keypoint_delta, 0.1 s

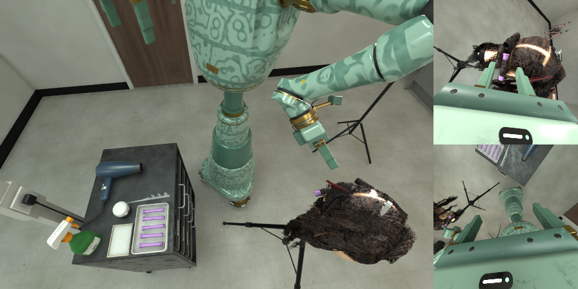R -186 201 435, 0 100 0, -77 0 64, 110. L 287 484 273, 55 59 -59, -25 -56 -79, 44. Camera 1744, -3 83 56, 100 4 0

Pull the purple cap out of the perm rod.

R500500500 L505500499496502499496502499
